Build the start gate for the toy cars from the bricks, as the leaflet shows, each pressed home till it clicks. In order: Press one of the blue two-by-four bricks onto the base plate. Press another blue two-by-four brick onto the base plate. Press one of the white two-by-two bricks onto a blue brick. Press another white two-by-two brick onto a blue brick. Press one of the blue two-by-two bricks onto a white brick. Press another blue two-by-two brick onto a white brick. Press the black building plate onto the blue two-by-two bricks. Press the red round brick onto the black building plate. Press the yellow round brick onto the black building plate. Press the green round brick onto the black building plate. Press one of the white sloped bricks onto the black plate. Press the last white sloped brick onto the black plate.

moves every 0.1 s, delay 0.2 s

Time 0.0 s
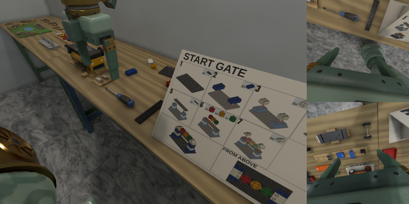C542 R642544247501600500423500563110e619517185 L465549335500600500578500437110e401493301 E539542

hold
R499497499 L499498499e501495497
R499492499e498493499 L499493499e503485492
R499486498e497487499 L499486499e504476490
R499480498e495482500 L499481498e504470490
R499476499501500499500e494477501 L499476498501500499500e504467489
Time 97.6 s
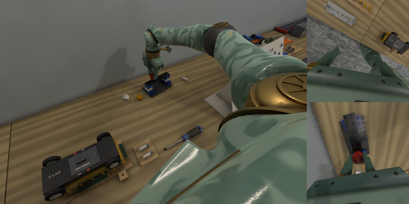C550 R499627400500600500562500422030e548552351 L378548220500600500570500571110e415480159 E455550

hold
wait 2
R501501499
R502502499500501500500
R502503499
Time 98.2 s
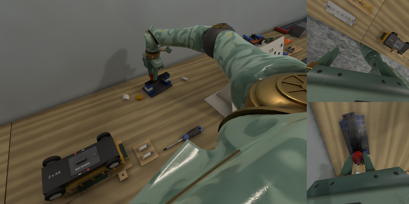C550 R499627400500600500562500422030e548552351 L378548220500600500570500571110e415480159 E455550

R501503499
R500503500
R500503500
R500502499
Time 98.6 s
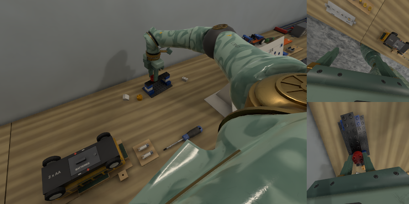C550 R499629400500600500561500421030e548553351 L378548220500600500570500571110e415480159 E455550

R500503499
R500506500
R500509500
R501512500
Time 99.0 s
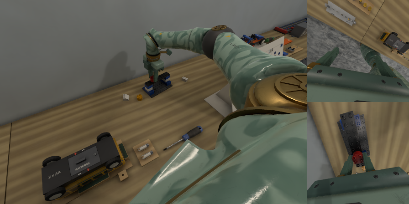C550 R499630400500600500561500421030e547554351 L378548220500600500570500571110e415480159 E455550

R501512500
R501512500
hold
hold
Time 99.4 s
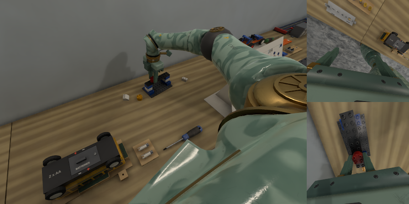C550 R499631401500600500561500421030e546555351 L378548220500600500570500571110e415480160 E455550

R501506500
R501501500500500500514
R500500500
hold
hold
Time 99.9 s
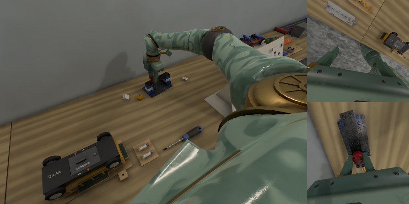C550 R499631400500600500561500421044e548554350 L378548220500600500570500571110e415480159 E455550

R501497499
R501488500
R500479500
R498476497
